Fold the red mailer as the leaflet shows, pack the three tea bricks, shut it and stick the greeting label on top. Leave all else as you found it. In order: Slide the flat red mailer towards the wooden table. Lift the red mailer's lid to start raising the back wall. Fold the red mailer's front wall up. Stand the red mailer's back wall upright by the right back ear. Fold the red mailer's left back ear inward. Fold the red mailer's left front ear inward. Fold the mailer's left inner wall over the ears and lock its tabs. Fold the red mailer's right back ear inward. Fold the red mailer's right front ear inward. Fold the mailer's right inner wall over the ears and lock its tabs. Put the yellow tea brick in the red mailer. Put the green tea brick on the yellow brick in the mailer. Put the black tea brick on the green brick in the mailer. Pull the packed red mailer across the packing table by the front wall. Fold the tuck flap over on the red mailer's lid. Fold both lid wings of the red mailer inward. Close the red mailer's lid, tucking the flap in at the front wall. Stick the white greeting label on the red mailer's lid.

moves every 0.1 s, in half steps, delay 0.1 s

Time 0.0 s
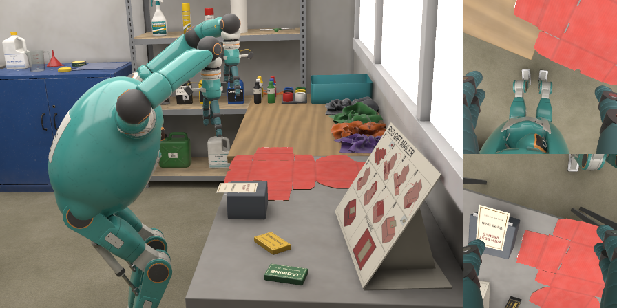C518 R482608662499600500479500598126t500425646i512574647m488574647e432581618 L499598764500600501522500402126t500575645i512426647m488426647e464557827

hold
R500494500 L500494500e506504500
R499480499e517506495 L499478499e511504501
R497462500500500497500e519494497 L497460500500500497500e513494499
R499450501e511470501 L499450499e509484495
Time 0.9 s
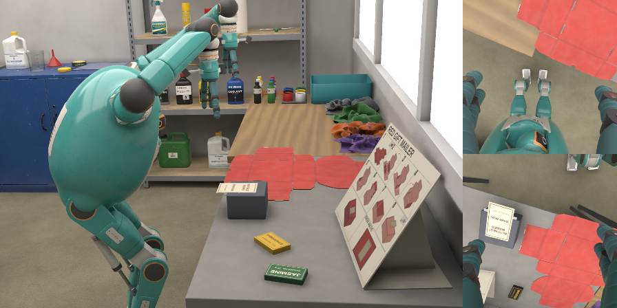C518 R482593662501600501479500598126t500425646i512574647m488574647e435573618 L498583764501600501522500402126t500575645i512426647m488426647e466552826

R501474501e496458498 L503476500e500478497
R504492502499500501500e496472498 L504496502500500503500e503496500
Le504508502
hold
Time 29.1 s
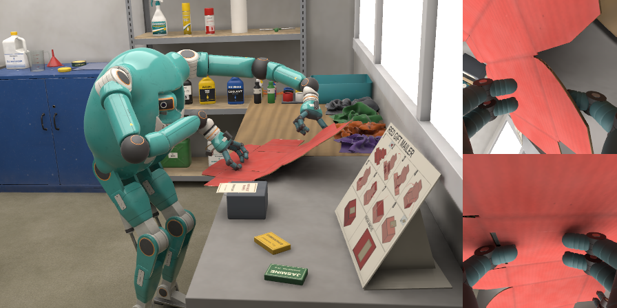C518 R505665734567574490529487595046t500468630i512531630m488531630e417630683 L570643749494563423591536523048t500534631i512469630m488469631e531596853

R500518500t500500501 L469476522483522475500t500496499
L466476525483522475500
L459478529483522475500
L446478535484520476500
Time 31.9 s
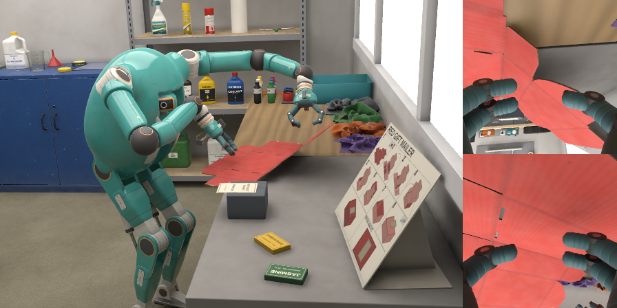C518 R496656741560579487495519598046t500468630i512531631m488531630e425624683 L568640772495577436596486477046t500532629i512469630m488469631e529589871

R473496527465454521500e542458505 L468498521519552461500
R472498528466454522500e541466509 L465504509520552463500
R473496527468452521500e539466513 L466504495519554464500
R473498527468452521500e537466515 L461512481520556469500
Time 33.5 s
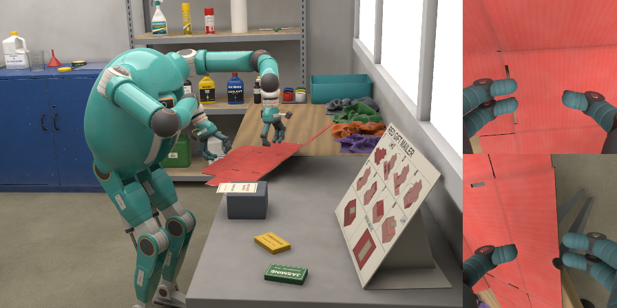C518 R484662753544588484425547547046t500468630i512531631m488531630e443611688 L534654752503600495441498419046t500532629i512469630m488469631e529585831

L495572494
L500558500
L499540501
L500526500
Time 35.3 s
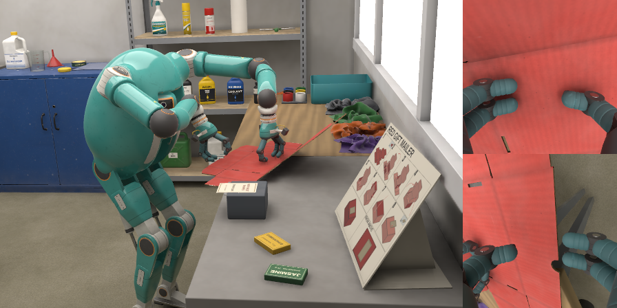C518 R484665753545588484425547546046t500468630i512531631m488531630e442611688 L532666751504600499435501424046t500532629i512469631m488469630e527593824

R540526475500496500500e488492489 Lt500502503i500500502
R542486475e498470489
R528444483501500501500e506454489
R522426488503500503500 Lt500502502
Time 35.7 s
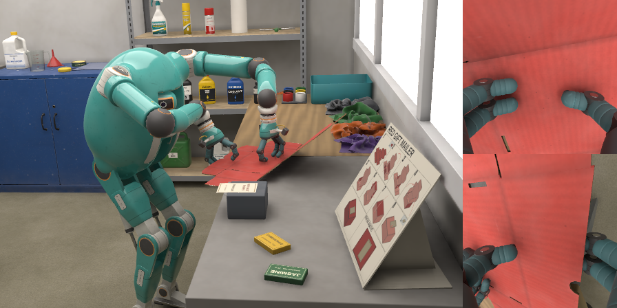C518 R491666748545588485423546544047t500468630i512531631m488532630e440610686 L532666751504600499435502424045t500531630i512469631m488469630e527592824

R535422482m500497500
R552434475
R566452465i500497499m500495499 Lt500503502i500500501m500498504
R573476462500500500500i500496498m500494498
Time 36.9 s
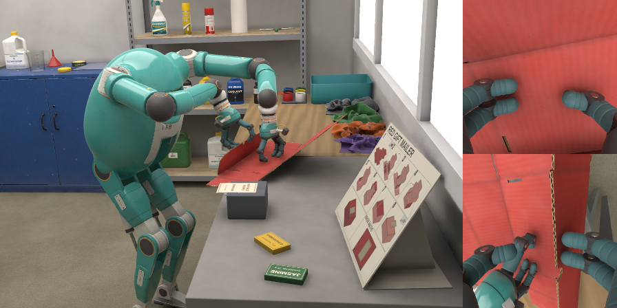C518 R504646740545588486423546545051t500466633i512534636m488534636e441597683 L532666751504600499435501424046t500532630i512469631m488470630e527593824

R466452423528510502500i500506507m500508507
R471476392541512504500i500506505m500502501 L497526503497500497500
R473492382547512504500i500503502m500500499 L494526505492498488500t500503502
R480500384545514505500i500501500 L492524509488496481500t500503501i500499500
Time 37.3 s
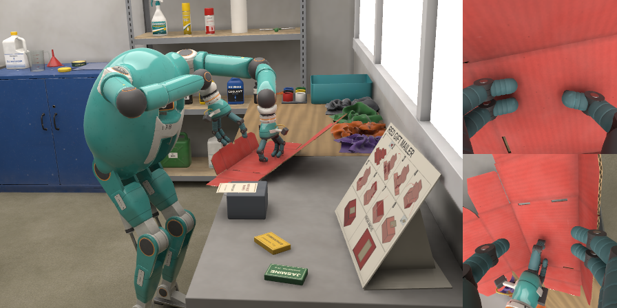C518 R497636723543590504426532559073t500455645i512546648m488545648e421589672 L532666751507600498435502424046t500532629i512469631m488469630e527592824

R488506387548516508500t500499500i500499498m500500499 L489524512487496479500m500496505e507494523
R511522401549516510500 L489524512485496481500i500500499
R541542420548514511500 L488524511487496482500i500501499m500495505
R563556438546512515500 L490524509487496482500
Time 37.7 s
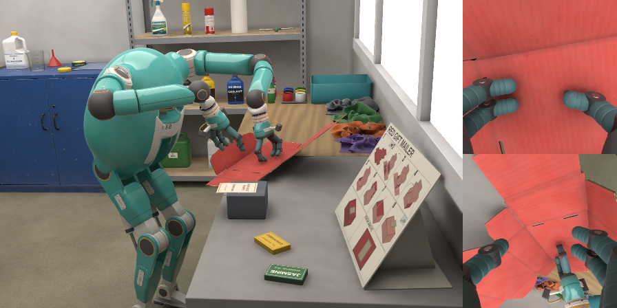C518 R497639701540586532433503575073t500454645i512545647m488545647e400589667 L532665751524596488437506422047t500533629i512468631m488470630e529589829

R567558448542512516500 L490524509488498484500m500494505
R563556454536512516500 L492524509491498487500
R563562468530510513500 L492524509493498493500
R566568484522506510500 Lt500502502m500494505
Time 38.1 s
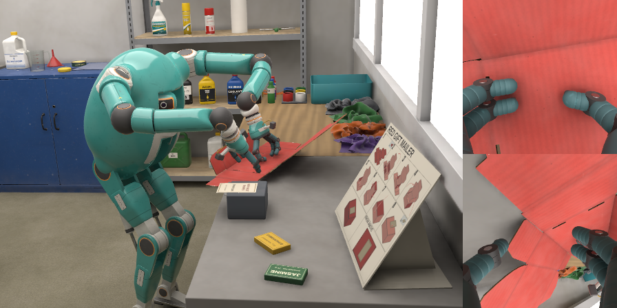C518 R511650691533577555441472576074t500454645i512545647m488545647e415602671 L532665751537591482439509422046t500533629i512469630m488469630e529589830

R547552493512504508500 L494526508
R519522497 Lm500494505
hold
Lt500502501
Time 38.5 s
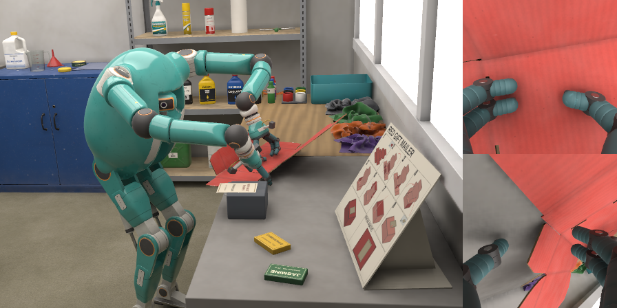C518 R519659691531573560444463574074t500454645i512545646m488545647e429608679 L532665751537591481439509422046t500532630i512469630m488469630e529589831

Lt500502501m500494505
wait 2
R500502500
hold
Lt500502502m500493506
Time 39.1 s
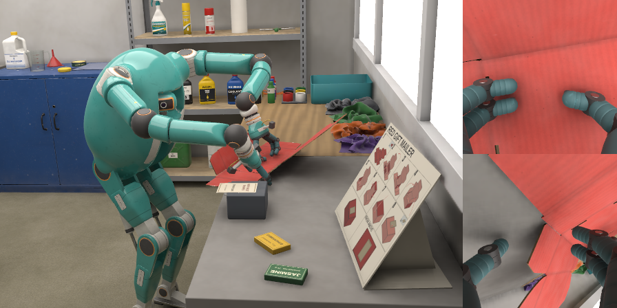C518 R518659690532574560444464574074t500454645i512545646m488545647e429608678 L532665751537591481439509422046t500532630i512469630m488469630e529589830

R503502500
hold
R508502509503496500500
R525502537510486496500
R540502563516478494500 Lt500502501
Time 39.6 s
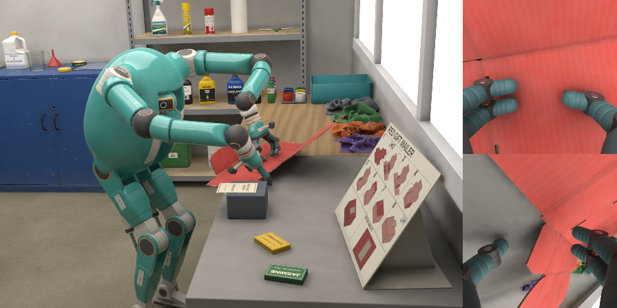C518 R519659692530572562442463572074t500454645i512545646m488545647e430608679 L532665751537591481439509422046t500532630i512469630m488469631e529589830

R544500573517478492500
R534498571516480491500
R512488562514478485500 Lm500493505
R493484549508480479500
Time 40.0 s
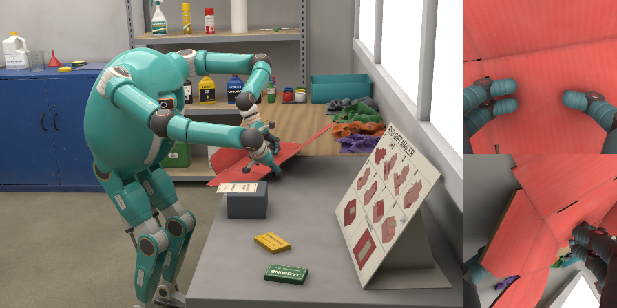C518 R527658708524562575428459557074t500454645i512545646m488545647e442611688 L532665751537591481439509422046t500532630i512469630m488469631e529589830

R484486533500486473500
R482492519493492468500
R482500513489496470500
R485504511486500469500
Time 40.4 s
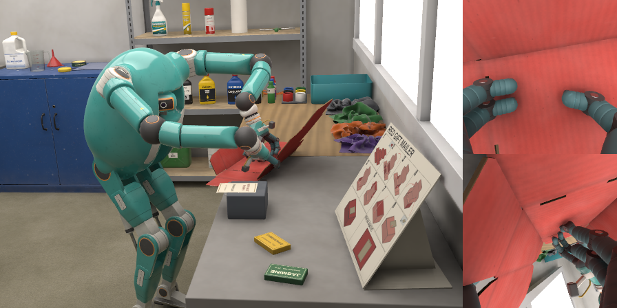C518 R523655714529558576416477550075t500453645i512545646m488545647e434615684 L532665751537591481439509422046t500532630i512469630m488469631e529589830

R487506509485500468500
R485506508485500468500
R485508508483500469500t500502501 Lt500501502
R488510508483498469500
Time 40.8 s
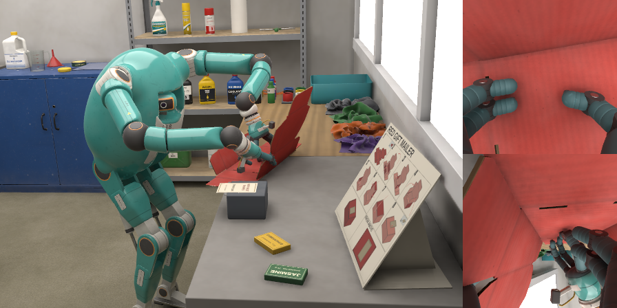C518 R520656716544557569414503551075t500453645i512545646m488545647e421618678 L532665751537591481439509422046t500532630i512469630m488469631e529589830

R488510508485498468500
R490512507486500472500t500503500
R494518505491500481500
R496524504495500488500 Lt500502501
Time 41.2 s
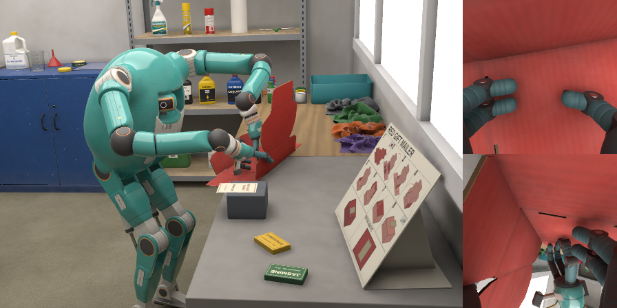C518 R518658717556554563418528549075t500453646i512545646m488545647e411622676 L532665751537591481438509422046t500531630i512469630m488468631e529589830

R499532501
R500538500i500501501 Lt500503501m500495504
R501540499
Ri500503502
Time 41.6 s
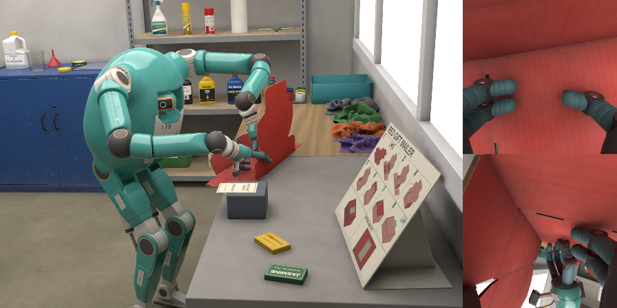C518 R517658718558552563419531549073t500453645i512543645m488545647e409623677 L531665751537591481439509421047t500532630i512469630m488467631e529589830

Rt500503500
Ri500504502 Lm500497504
Ri500505503 L502518517498496504500t500505505i500497503m500493507
L511492549497492508500t500506505m500493508
Ri500506503 L524472583494486514500m500491507
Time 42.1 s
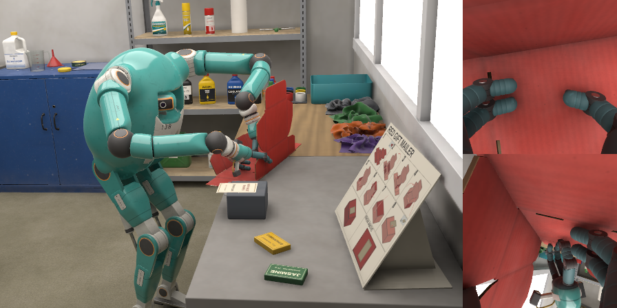C518 R517658718557552563418530549073t500454645i512543646m488545647e409623677 L531664753536591481440507421050t500535632i512468632m488468632e529589831

L535470605486480518500t500501501m500493504
Ri500507502 L541480611489480521500t500498498m500502497e501474636
Ri500507502 L556492608497484524500m500505496e491472618
Ri500508502 L577496595504490526500t500495495i500503497m500507493
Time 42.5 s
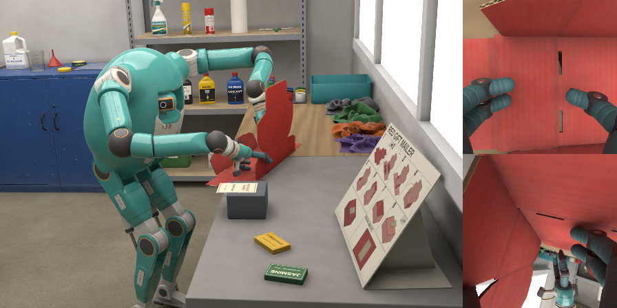C518 R517658717557553563418530549073t500454645i512543646m488545647e410623677 L538659777526594479451495413056t500536634i512466633m488462637e532584856

L596502575510496526500i500501499m500505497
Ri500509502 L608506551511500525500t500494499i500505499m500505500
L607512517512500522500t500501500i500501499m500502498
Ri500509502 L601518490510500518500t500498502i500504498m500504498
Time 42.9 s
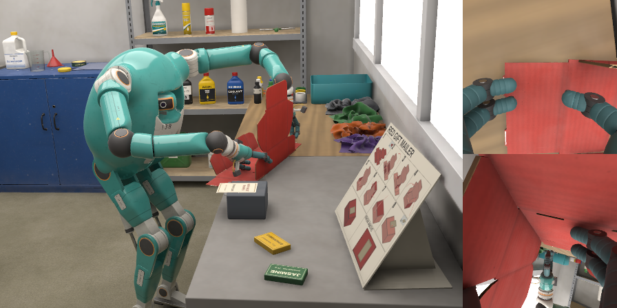C518 R517658717557553563418530549073t500454645i512543646m488545647e410623677 L558659792509599486455491411046t500531630i512469632m488468633e530582869

R503540500i500510502 L563518457508502512500t500504502i500499499m500499498
Rt500503501 L514516434t500500499i500499500m500499500
Ri500510502 L471508459500500497500m500499500
L447504507498498491500
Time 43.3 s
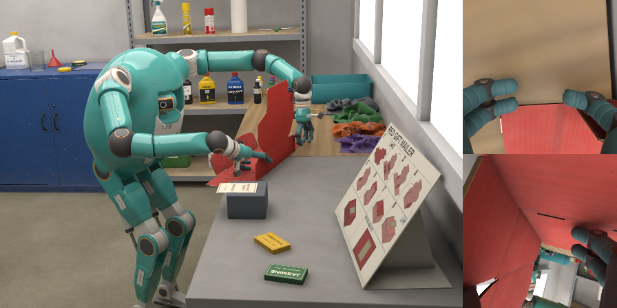C518 R518658717557553563418529549073t500454646i512544646m488545647e410623677 L566662782501599490455491411047t500533631i512469631m488469631e532588853

Ri500510502 L442500522492500483500
Rt500502500 L444502510487500474500t500500499e493474558
Rt500501500 L451502490485500471500
Ri500511501 L455500476485502471500
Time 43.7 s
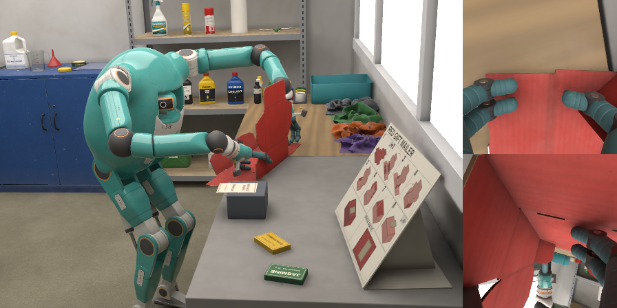C518 R518658717557553563418530549071t500456646i512544647m488545647e410623677 L554662785517597483455493411046t500532630i512469631m488469631e531584863

Rt500500499 L460500461486500472500
Ri500512501 L463500447486500472500
Rt500500499 L474500432487500474500
L489500424489500475500
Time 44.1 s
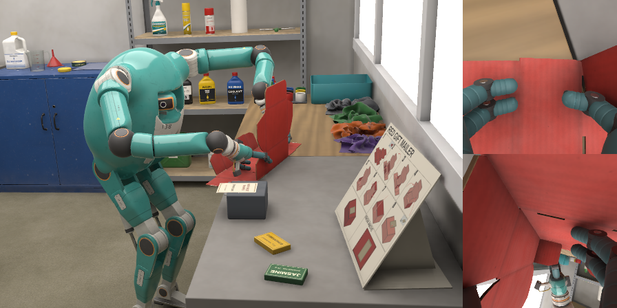C518 R518658717557553563418530549072t500455645i512544647m488545647e410623677 L546661776537589473452493412046t500532629i512469631m488469631e531584863

Rt500500501i500513501 L504500429490498477500e505520439
L514500444491498481500
Rt500501500 L501500499501500501500
L479504564513502529500
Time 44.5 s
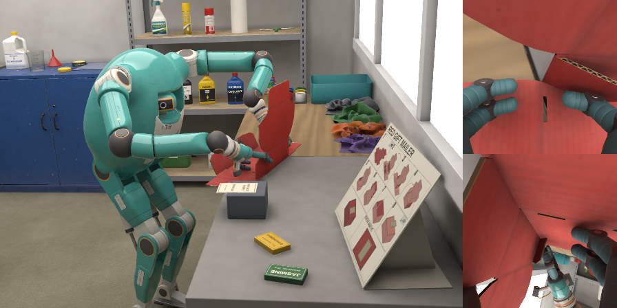C518 R518658717557553563418529549074t500453646i512544647m488545647e410623677 L546660763549581468452494412046t500532629i512469631m488469631e532589851

Ri500513501 L479506602520502544500
L490506611523500547500
L495506614520500544500
L495506617516500536500
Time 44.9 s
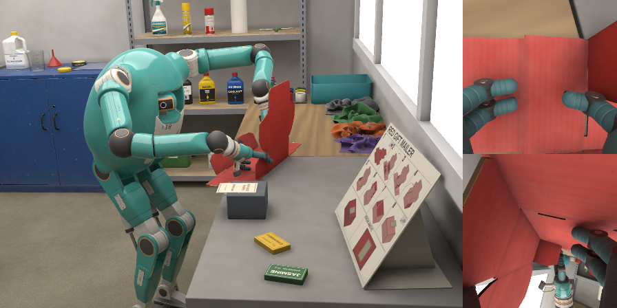C518 R518658717557553563418529549074t500453645i512544647m488545647e410623677 L541661785523595480454492412046t500532629i512469631m488469631e531583865

L479506615513500526500e471474585
L459504607509500519500e467474578
L428506581505500512500e468482569
Rt500502501i500514501 L404508551e476496545
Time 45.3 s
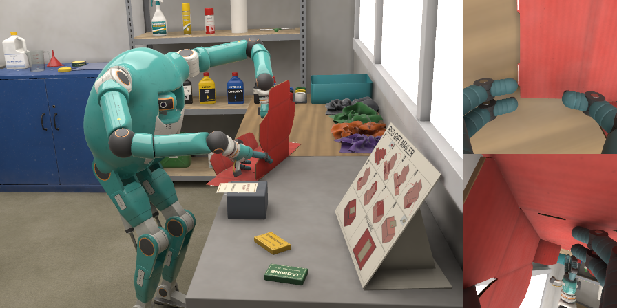C518 R518658717557552564418529549074t500453645i512544646m488545647e410623677 L533662809505599487455491411046t500532629i512469631m488469631e524577883

Ri500514500 L418502498e500502497
Ri500514500 L445508453503500503500e527514449
L502498439
L554490452
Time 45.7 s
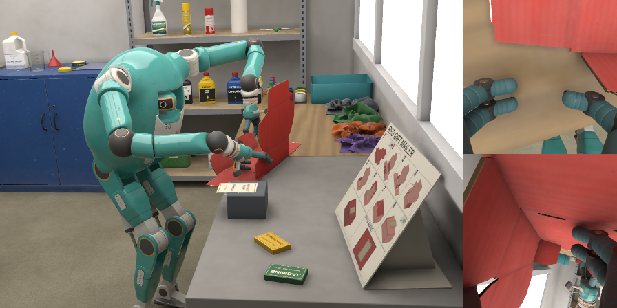C518 R518658717557552563418530549074t500454646i512545646m488545647e410623677 L518663807504599488455491411046t500532629i512469631m488469631e524578884

L572488452
Rt500502500i500514501 L566494439
L535494423500502500500t500500501
L506494414501506499500e520504420
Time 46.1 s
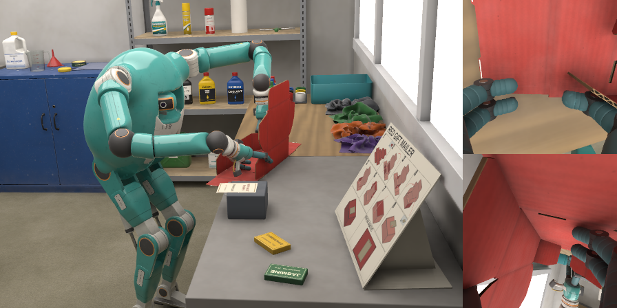C518 R518658717557552563418530549074t500454646i512545646m488545647e410623677 L531660795504599488455491411046t500532629i512469631m488469631e528579874

L478500415501514499500e516504419
L459506424503522500500e510510421
L451512442505528506500t500501500e506514435
L453520462507528510500e503516449
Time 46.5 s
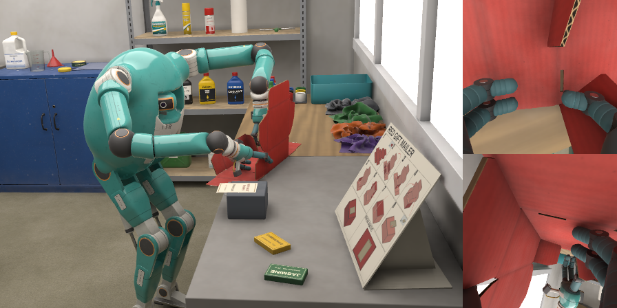C518 R518658717557552563418530549074t500454646i512545646m488545647e410623677 L525660778502599489444492418046t500532630i512469631m488469631e531581857

L495514488503506506500
L549500507497480497500
Rt500501499 L580500530495470494500
L587504546495472494500
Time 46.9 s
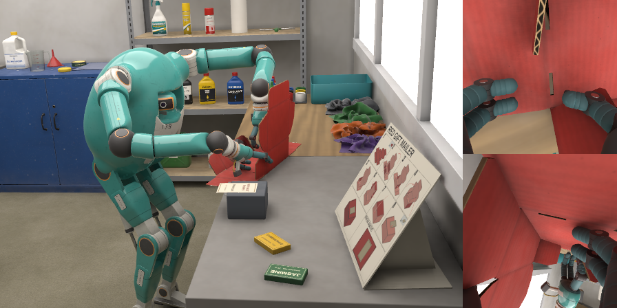C518 R518658717557552563418530549074t500454646i512545646m488545647e410623677 L527661777500599490445492417046t500532630i512469631m488469631e532583853

L579504564496482498500
L566502580497498503500
Ri500515501 L551496578494512511500
L539494564489522518500
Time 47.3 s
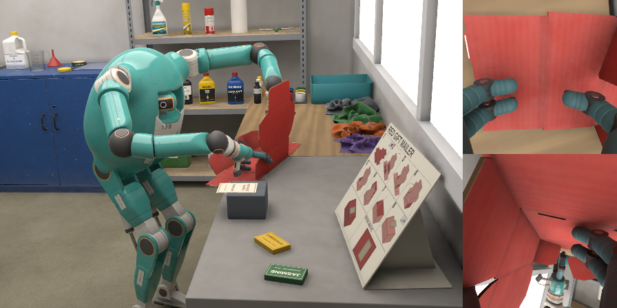C518 R518658717557552563418529549074t500454645i512545646m488545647e410623677 L542661792501599487452489413046t500532630i512469631m488469631e530582867

Rt500501501 L530500551488524519500
L525508542488524519500e490504531
L517508525492516512500
L509504508
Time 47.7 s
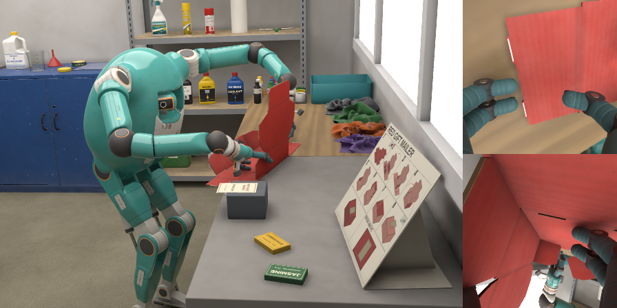C518 R518658717557552563418529549074t500453645i512545646m488545647e410623677 L548661803484596479441473424046t500532630i512469631m488469631e527583879

Rt500502500i500515501
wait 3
Ri500516501 L503504497
L504504496
hold
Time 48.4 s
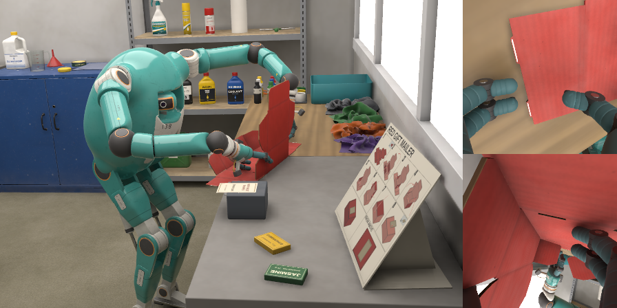C518 R518658717557552563418529549074t500454646i512545647m488545647e410623677 L548661803483596479440473424046t500532630i512469631m488469631e527583879

hold
hold
Ri500516500 L501510499
L501518499
L499520499
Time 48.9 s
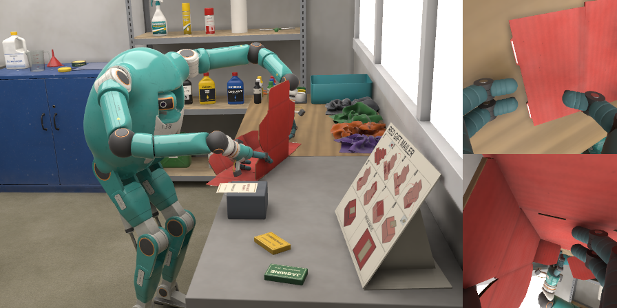C518 R518658717557552563418529549074t500454646i512545647m488545647e410623677 L548662803483596479440473424046t500532630i512469631m488469631e527583879

L499520499
L500516500
L501510499
L499508496
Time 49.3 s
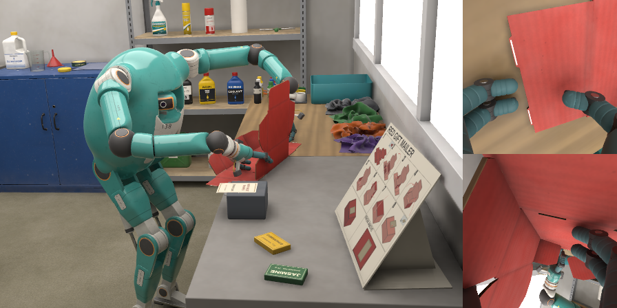C518 R518658717557552563418529549074t500454645i512545647m488545647e410623677 L548665803484596479440473424046t500532630i512470630m488470630e527584879

L499508493
L498506491m500499501
L498506489i500499501
L498506489
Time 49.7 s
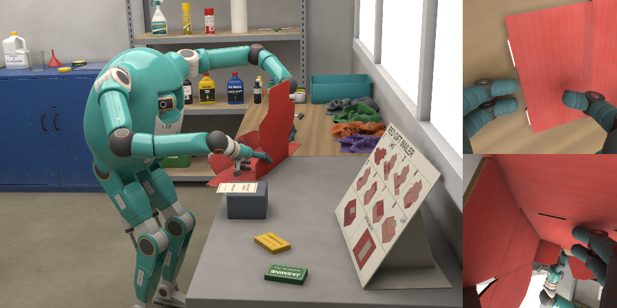C518 R518658717557552563418529549074t500454645i512545647m488545647e410623677 L547665802484596479440474424046t500532630i512470630m488470630e527585878

Ri500517500 L498504491m500499501
L499506493i500499501
L500506494m500499501
L500506494
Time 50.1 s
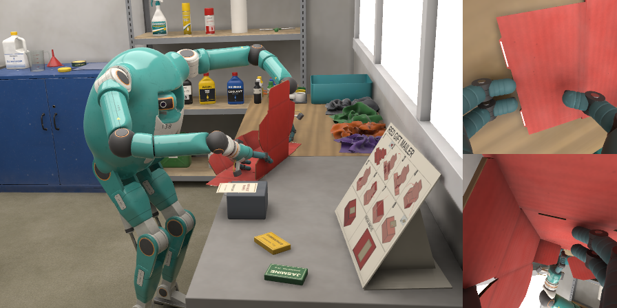C518 R518658717557552563418529549074t500454645i512545647m488545647e410623677 L547665801484596479440474424047t500532630i512467630m488469631e527585877

Li500501501
Li500502501
hold
L500506494i500503501
L500500494496502504500
L500492494493502507500i500504500
Ri500517499 L502484496485502511500
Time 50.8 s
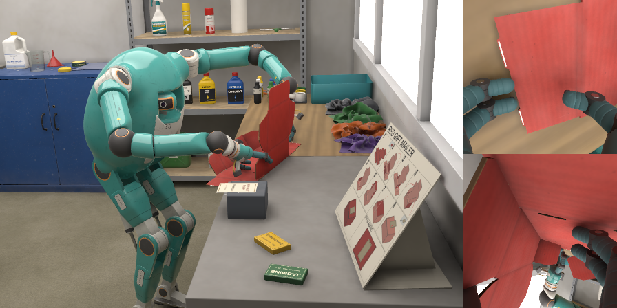C518 R518658717557552563418529549074t500454645i512545647m488545647e410623677 L546664801483596478440472425049t500532630i512466632m488468631e527585877

L503478497474502513500i500507498m500501499
L501478499464502508500
L500480500457502500500i500508498
L497484497458500489500i500509498
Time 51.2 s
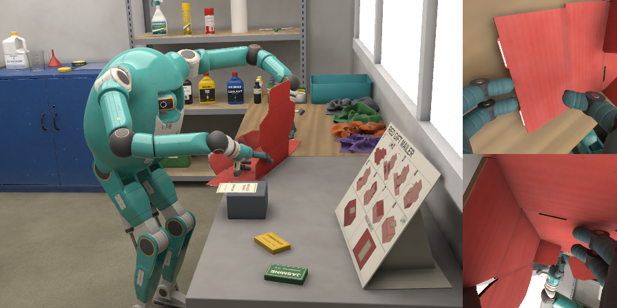C518 R518658717557552563418530549074t500454645i512546646m488545647e410623677 L546659801477588459442454433048t500532630i512466631m488469631e525585884

Ri500516500 L496490496463496480500i500509498
L496494496466492474500
Ri500516501 L496496493469488471500
L496498493479486476500
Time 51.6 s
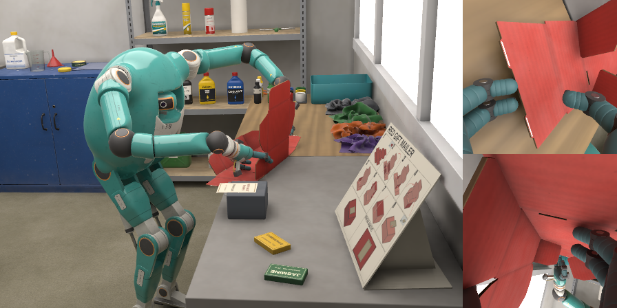C518 R518658717557552563418530549074t500454645i512546646m488545647e410623677 L546657801493577436436448444046t500533630i512470630m488469630e518585897

L498500491488482484500
L499502490492482488500e497476503
L498502489493482490500i500504500
L496502490495484491500i500503500
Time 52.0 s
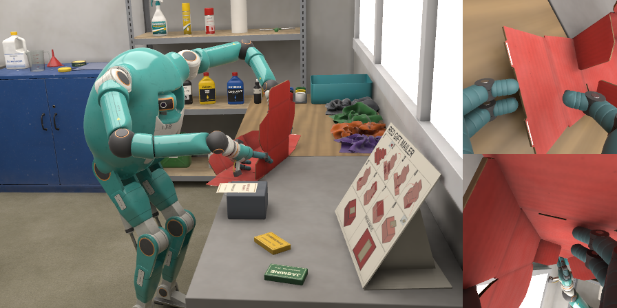C518 R518658717557552563418529549074t500454645i512545646m488545647e410623677 L546657800512571430437451440046t500533630i512471630m488469630e515581901

L496500490495486494500
L496502490496484496500i500503500
Ri500516501 L499502490496484496500
L501502489496482496500i500503500
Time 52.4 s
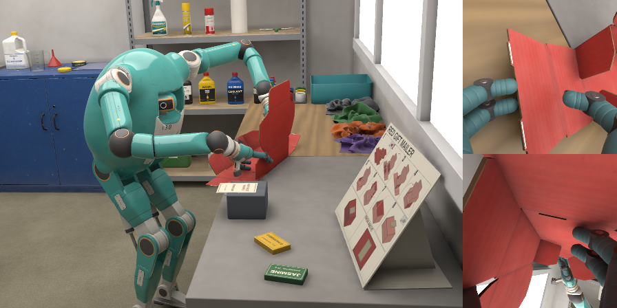C518 R518658717557552563418529549074t500454645i512545646m488545647e410623677 L546657799525568431442453433046t500533630i512469630m488469630e514581902

L502502487497472497500
L504502486499460499500i500504500
L506500486499454501500
L509498486499454501500
